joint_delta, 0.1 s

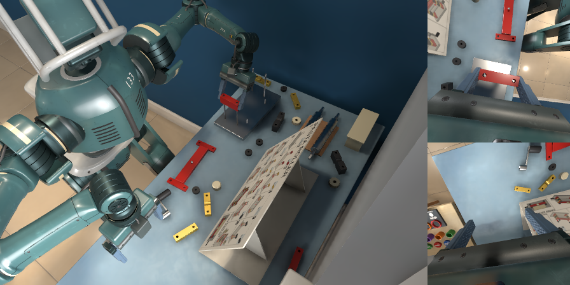R joints 109 55 -89 121 -72 98 -112, 363 -203 246, 0 0 -100, 0 100 0, 110. L joints 114 113 -114 133 -75 89 -70, 233 346 129, -5 -40 -91, -100 5 3, 75. Torso joints 328. Base. Camera 698 -301 950, -40 45 -80, 81 59 -7

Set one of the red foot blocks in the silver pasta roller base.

R500500500499500500499500 L481514451492464442458490 B500500500
